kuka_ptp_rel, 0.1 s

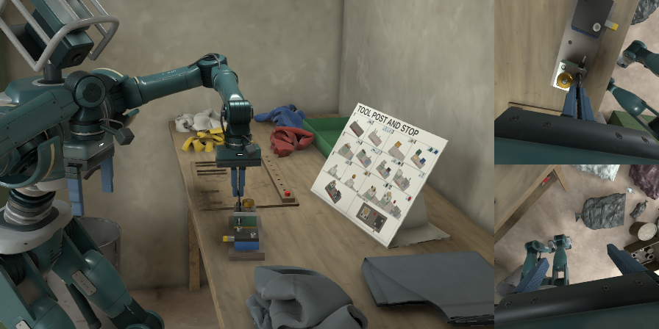R joints 135 81 -102 127 -64 111 -130, 289 -331 1059, 0 0 -100, 0 -100 0, 110. L joints 105 37 -107 104 -79 79 -3, 446 137 910, 0 -2 -100, -92 -39 1, 5. Torso joints 329. Base. Camera 857 -1369 1519, -24 92 -32, 97 25 0

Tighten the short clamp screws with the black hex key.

L: PTP_REL {A1 -0.01, A2 -0.18, A3 -0.02, A4 -0.07, A5 0.15, A6 0.09, A7 0.99}
L: GRIP(4.7)
